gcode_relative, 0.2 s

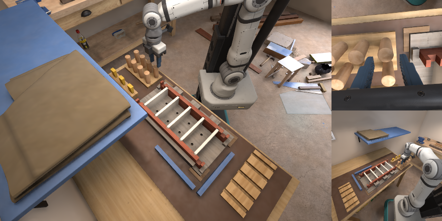R 80 -428 135, 1 -1 -100, 74 67 0, 41. Base. Camera 671 -382 683, -49 0 -87, 2 100 -1

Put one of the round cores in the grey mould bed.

G91 G1 X-1.6 Y-0.9 Z-0.4
